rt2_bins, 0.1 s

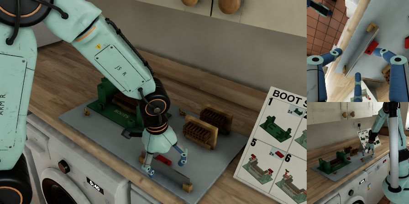R 361 -126 74, 22 0 -98, 98 1 22, 87, tips 0 -51 147, 45 26 147, -44 26 147. Base. Camera -124 -482 658, 65 54 -53, 64 -77 2

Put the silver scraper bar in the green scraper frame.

0 128 128 126 128 129 128 107 128 131 129 126 127 128 130 126 128 128 128 128
